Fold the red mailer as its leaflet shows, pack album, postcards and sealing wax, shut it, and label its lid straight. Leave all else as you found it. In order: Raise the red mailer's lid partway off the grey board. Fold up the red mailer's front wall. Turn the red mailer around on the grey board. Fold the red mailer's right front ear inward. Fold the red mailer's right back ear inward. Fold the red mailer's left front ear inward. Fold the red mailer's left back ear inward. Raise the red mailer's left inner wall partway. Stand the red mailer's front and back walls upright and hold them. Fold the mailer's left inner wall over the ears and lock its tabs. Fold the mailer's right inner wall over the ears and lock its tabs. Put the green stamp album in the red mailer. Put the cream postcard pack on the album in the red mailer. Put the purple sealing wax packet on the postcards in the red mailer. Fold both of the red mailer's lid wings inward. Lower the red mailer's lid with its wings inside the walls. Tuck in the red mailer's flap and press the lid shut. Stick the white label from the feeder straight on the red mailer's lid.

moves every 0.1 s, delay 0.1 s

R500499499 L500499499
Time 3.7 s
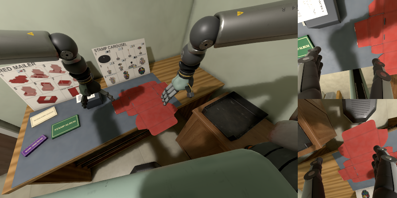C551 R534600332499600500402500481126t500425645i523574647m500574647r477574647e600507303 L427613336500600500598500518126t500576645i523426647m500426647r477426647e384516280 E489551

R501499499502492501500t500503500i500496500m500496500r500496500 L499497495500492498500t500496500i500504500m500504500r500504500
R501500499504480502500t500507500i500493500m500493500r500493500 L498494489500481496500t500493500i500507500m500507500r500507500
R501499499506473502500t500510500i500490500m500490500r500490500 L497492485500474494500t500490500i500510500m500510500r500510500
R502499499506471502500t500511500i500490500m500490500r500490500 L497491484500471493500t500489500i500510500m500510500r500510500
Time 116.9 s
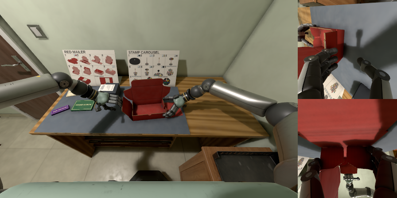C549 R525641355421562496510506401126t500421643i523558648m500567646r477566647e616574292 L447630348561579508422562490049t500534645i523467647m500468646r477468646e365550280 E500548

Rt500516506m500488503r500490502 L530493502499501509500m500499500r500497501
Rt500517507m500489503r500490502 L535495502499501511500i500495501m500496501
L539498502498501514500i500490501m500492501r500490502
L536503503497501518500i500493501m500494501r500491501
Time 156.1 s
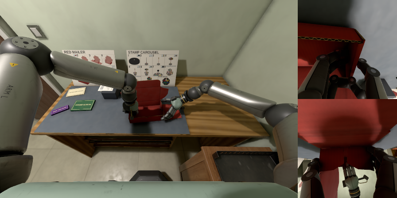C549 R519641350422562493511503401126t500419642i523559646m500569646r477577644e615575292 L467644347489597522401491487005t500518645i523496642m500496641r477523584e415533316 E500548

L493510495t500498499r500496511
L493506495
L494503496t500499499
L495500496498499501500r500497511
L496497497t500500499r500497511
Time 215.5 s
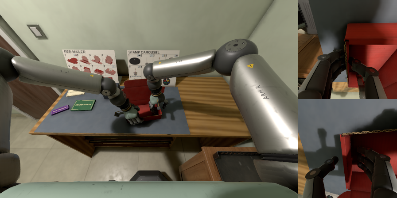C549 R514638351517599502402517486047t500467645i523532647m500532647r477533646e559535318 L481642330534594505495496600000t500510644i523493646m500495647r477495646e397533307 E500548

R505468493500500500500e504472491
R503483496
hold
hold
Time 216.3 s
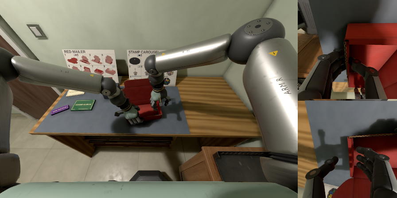C549 R516627349517599502402517486046t500467645i523531647m500531647r477531646e562523314 L482641330534594505495496600000t500510644i523493646m500495647r477495646e397533307 E500548

Ri500484496m500484496r500484496
Rt500482500i500484496m500484496r500484496
Rt500487500i500485495m500485495r500485495
Rt500492500i500485494m500485494r500485494
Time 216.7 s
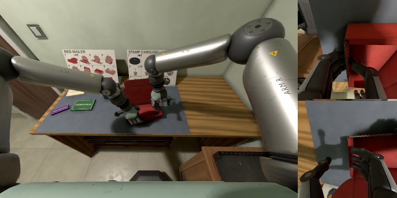C549 R516627349517599502402517486051t500447645i523515644m500515644r477515644e562524314 L482641330534594505495496600000t500510644i523493646m500495647r477495646e397533307 E500548

Ri500486493m500486493r500486493
Ri500486493m500486493r500486493
Ri500487492m500487492r500487492
Ri500487491m500487491r500487491
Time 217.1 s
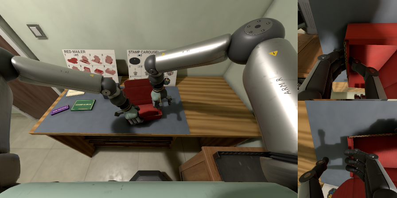C549 R516627349517599502402517486040t500441645i523498637m500499636r477499636e562524314 L482641330534594505495496600000t500510644i523493646m500495647r477495646e397533307 E500548

Ri500488491m500488491r500488491
Ri500489490m500489490r500489490
R501500500i500490490m500489490r500489490
R502506501501499497500i500493491m500492491r500492491
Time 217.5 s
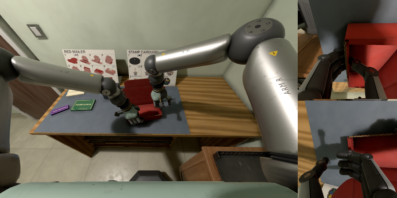C549 R516627349517599502402517486026t500441645i523484625m500485625r477485625e562524314 L482641330534594505495496600000t500510644i523493646m500495647r477495646e397533307 E500548

R502513502501497495500i500495492m500495492r500495492
R502516502501497495500i500497494m500497494r500498494
R503516502501498495500i500498494m500499494r500499494
R503514501i500499495m500499495r500499495
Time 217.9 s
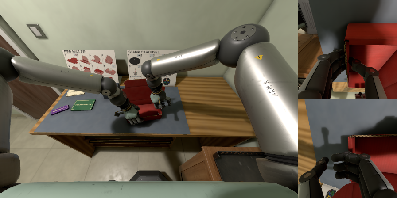C549 R517633350524597504404524483019t500441645i523478616m500478616r477478616e557526315 L482641330534594505495496600000t500510644i523493646m500495647r477495646e397533307 E500548

R501512499500499499500i500499495m500499495r500499495 Lt500486494i500510496m500512495
R501511499i500500495m500500495r500499495
R500510499i500500495m500500495r500500495
R499510498t500502500i500500495m500500495r500501496
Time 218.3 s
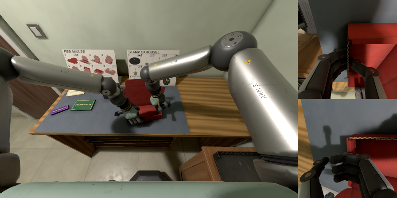C549 R517638350525597504405526482018t500441645i523477609m500477608r477476608e554530317 L482641331534594505495496600000t500510645i523493646m500495647r477496646e397533307 E500548

R500512499t500503499i500501496m500501496r500502497
R501514499t500502499i500503497m500503497r500504498
R501515499t500502499i500505499m500505499r500506500
R501516499t500503499i500507501m500507501r500507501
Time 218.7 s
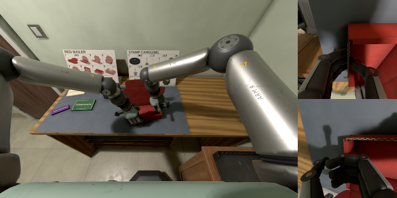C549 R516640351525597505405526483015t500444644i523476598m500476598r477476598e554532318 L482642331534594506495496600000t500510645i523493646m500495647r477496646e397533308 E500548

R501516499i500507501m500507501r500507501
R501516499
hold
Lt500484492m500511495r500504498
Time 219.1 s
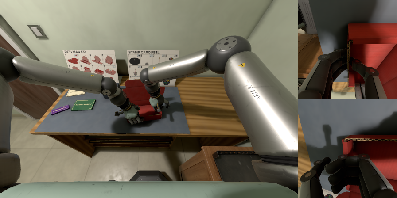C549 R516641352525597505405525483015t500447643i523479589m500479590r477479590e553533318 L482642332534594506495496600000t500510645i523493646m500495647r477496646e397533308 E500548

hold
hold
R502516499
R502518499
hold
R502518498
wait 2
R503511499
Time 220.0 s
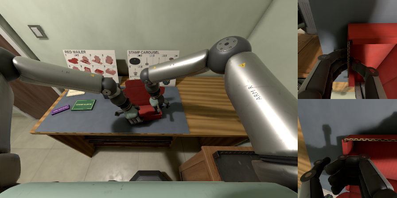C549 R516641352524597505405525483015t500447643i523480588m500480589r477479589e553533319 L482642332534594506495496600000t500510645i523493646m500495647r477496646e397533309 E500548

R504503499
R504496499e498495499
R503488499t500501500i500498504m500498504r500498504e499489497
R500479499500500500500i500495500m500495500r500495501
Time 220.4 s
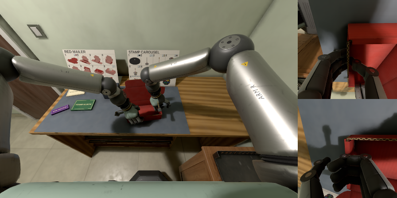C549 R517640351525597504405525482017t500447643i523482594m500482594r477481594e554531317 L482641331534594505495496600000t500510645i523493646m500495647r477496646e397533307 E500548

R498474500500500502500i500495501m500495501r500496501
R498476503499500508500i500498501m500498501
R498481507497500513500r500500501
R498483509497500515500
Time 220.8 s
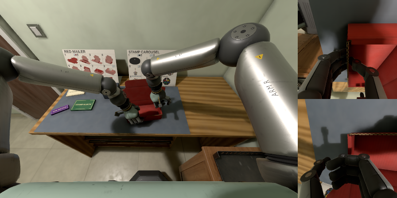C549 R516630351520598504404520482013t500447643i523478597m500478597r477478597e559525315 L482641331534594505495496600000t500510644i523493646m500495647r477496646e397533307 E500548

R497485509497500515500
R499491504498500510500
R500497501
hold
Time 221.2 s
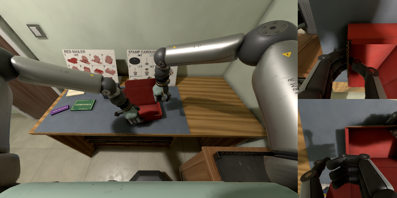C549 R514624355500600500402500481013t500447643i523478597m500478597r477478597e570525314 L481641330534594505495496600000t500510644i523493646m500495647r477496646e396533307 E500548

hold
hold
hold
Lt500492497i500505498m500506498r500502500
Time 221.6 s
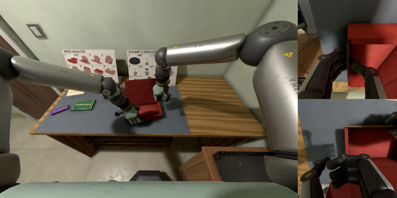C549 R514624355500600500402500481013t500447643i523478597m500478597r477478597e571525314 L482641330534594505495496600000t500510644i523493646m500495647r477496646e397533307 E500548

Lt500501500i500501500m500501500r500501500
Li500499500m500499500r500499500
hold
Lt500500499i500499500m500499500r500498500
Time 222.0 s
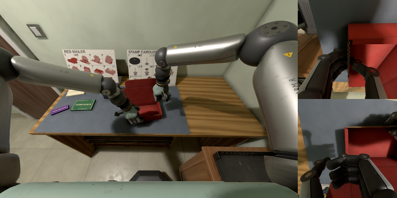C549 R514624355500600500402500481013t500447643i523478597m500478597r477478597e571525314 L482641330534594505495496600001t500512645i523492646m500494647r477495646e397533307 E500548

Li500498500m500498500r500498500
Lt500504500i500494500m500494500r500494500
Lt500509500i500491500m500489499r500489500
Lt500513500i500489500m500487499r500486500
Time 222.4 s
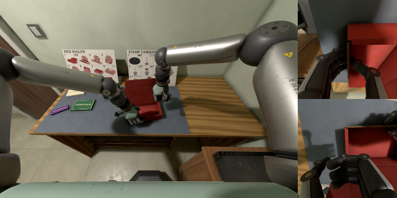C549 R514624355500600500402500481013t500447643i523478597m500478597r477478597e571525313 L482642330534594505495497600005t500514645i523489646m500491647r477492646e397533307 E500548

Lt500509500m500490500
Lt500504500
hold
hold
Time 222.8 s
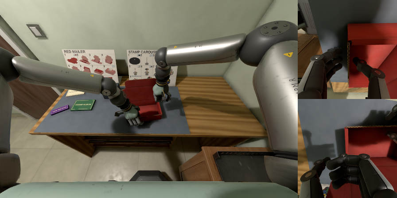C549 R514624355500600500402500481013t500447643i523478597m500478597r477478597e571525313 L482642330534594505495497600026t500523645i523479646m500479647r477479646e397533307 E500548

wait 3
L501500499
hold
L501499499
L501499499
hold
R501497498t500487501i500511524m500511524r500511524 L501496499
R503485497t500489501i500548549m500548549r500548549 L500476499
R506473495500499500500t500495501 L498456498500499500500
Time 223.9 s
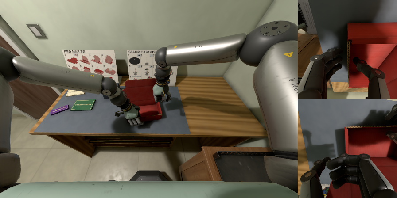C549 R514624355500600500402500481016t500445644i523479602m500479602r477479602e571524313 L482641330534594505495497600026t500523645i523479646m500479647r477479646e397533307 E500548

R515472489500492502500t500503501e519482489 L489452494498493501500
R525478483500486504500t500504500e533483484 L477458490496486503500
R532481481500484505500i500506502m500506502 L465464487494478505500
R533483480500484505500t500504500 L456470485492473506500
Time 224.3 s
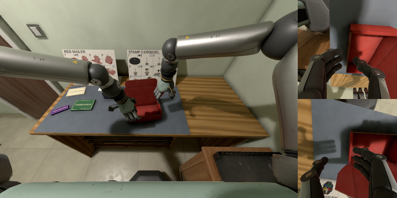C549 R521614351497600500405497470066t500440645i523524646m500524646r477524646e580517308 L477623329532595506484499599026t500523645i523479646m500479647r477479646e390522299 E500548

R533483480500483505500t500506500 L451472484491470506500e474486468
R532483480500483504500t500509500 L451473483491470506500e477488468
R532483480500483504500t500512500 L451473483491470507500e478492468
R531485481500484504500t500513500 L453475484492471507500e481496471
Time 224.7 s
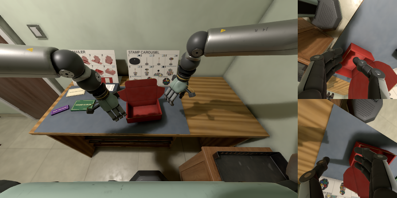C549 R535606343490599499416491447063t500445645i523526647m500526647r477525646e598514298 L456610322521598506444507583026t500523645i523479646m500479647r477479646e377517284 E500548

R519490488500491502500t500513500 L472484490495482504500e490497483
Rt500512500 L491495496
R500500500499500500500t500511500 L498501501499499501500
Rt500511500
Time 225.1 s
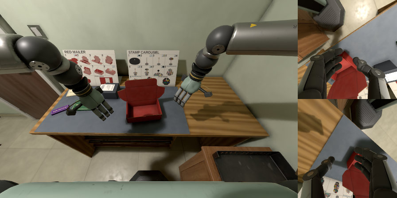C549 R543602338486599498425488435049t500459645i523526647m500526647r477525646e607513291 L443603318515599503423509564026t500523645i523479646m500479647r477479646e371516276 E500548

Rt500501500i500499500m500499500 L501499499
Rt500507498i500496499m500496499r500497500
Rt500503500i500500499m500500499r500501501
R500499498t500506500i500501500m500501500 L500499498
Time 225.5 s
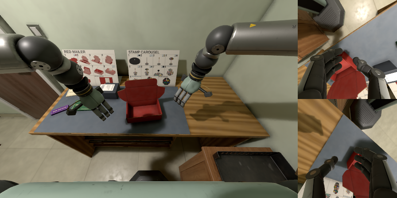C549 R543602337486599497425488435042t500466646i523526647m500526647r477525646e607513290 L443603318514599503423509563026t500523645i523479646m500479647r477479646e372515275 E500548

R500499498t500505499i500499500m500499500r500499500 L500499499
Rt500513496i500494499m500494499r500493498
Rt500501500i500501500m500501500r500500499
Rt500499501
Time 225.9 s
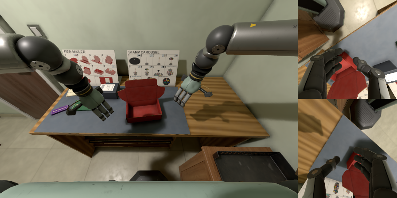C549 R543602337486599497425488435035t500472645i523525646m500525646r477525647e608513290 L443603318514599503423509563026t500523645i523479646m500479647r477479646e372515276 E500548

Ri500504501m500504501r500504501
R500496493
R500492481
R500489472
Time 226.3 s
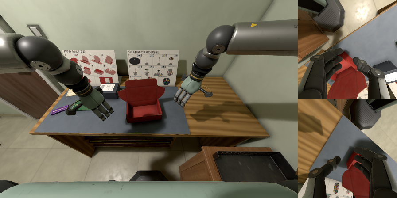C549 R543601336486599497425488435035t500473645i523526647m500526647r477525646e608512289 L443603318514599503423509563026t500523645i523479646m500479647r477479646e372515275 E500548

R500488470
R500490477
hold
R500499498
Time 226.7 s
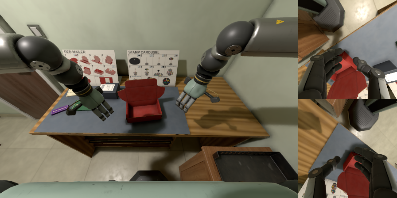C549 R543597325486599498425488435035t500473645i523526647m500526647r477526647e613512284 L443603318514599503423509564026t500523645i523479646m500479647r477479646e372515276 E500548

hold
hold
hold
B500501500
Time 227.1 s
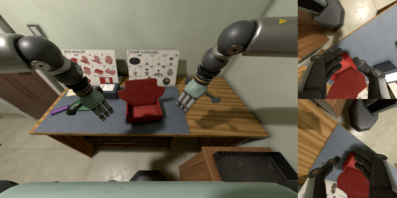C549 R543597325486599497425488435035t500473645i523526647m500526647r477526647e613512284 L443603318514599503423509563026t500523645i523479646m500479647r477479646e372515276 E500548

B503507500
B508518500
B514531500
B518542500
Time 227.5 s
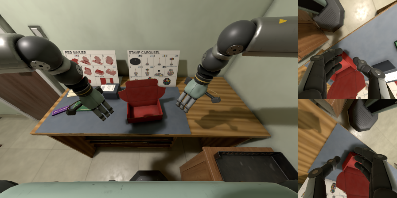C549 R542597325486599497425487435035t500473645i523526647m500526647r477526647e611512285 L442603319513599503423508564026t500523645i523479646m500479647r477479646e370515277 E500548

B521550500
B523555500
B523555500
B521550500
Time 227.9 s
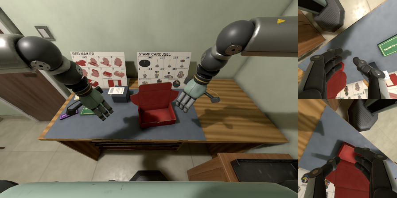C549 R542597325486599497425488435035t500473645i523526647m500526647r477526647e613511284 L442603318514599503423509563026t500523645i523479646m500479647r477479646e372516276 E500548

B519545500
B515536500
B510525500
B505512500
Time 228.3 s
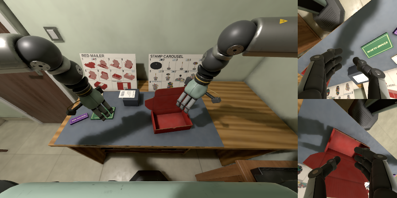C549 R543597325487599497425488435035t500473645i523526647m500526647r477526647e614512283 L443603318514599503423509563026t500523645i523479646m500479647r477479646e373515275 E500548

hold
hold
hold
hold
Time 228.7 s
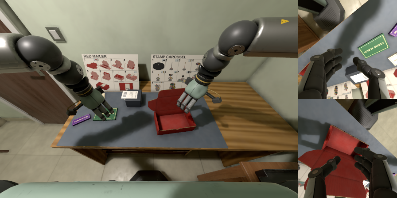C549 R543597325486599497425488435035t500473645i523526647m500526647r477526647e614512283 L443603318514599503423509564026t500523645i523479646m500479647r477479646e372515276 E500548

hold
hold
L500499498
hold
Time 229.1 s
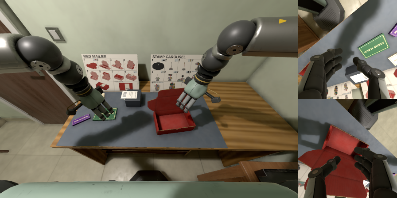C549 R543597325486599497425488435035t500473645i523526647m500526647r477526647e613512284 L443603318514599503423509563026t500523645i523479646m500479647r477479646e372515276 E500548

hold
hold
Lt500506502i500493502m500493502r500493502
Lt500530503i500469503m500469503r500473503
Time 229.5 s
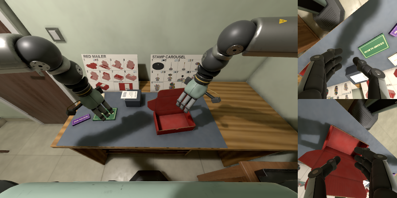C549 R543597325486599497425488435035t500473645i523526647m500526647r477526647e613512284 L443603318514599503423509563026t500523645i523479646m500479647r477479646e372515276 E500548

Lt500557495i500441495m500441495r500448499
Lt500563486i500434485m500434485r500433485
Lt500555478i500448480m500449480r500445480
Lt500535480i500470482m500470482r500465481
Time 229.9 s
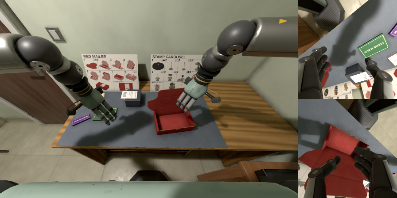C549 R543597325486599497425488435035t500473645i523526647m500526647r477526647e613512284 L443603318514599503423509563121t500567645i523428646m500428646r477432647e372515276 E500548

Li500486490
Lt500509493r500494495
Lt500505495
R502500499 L499500500500499500500t500502498i500501501m500501501r500501500
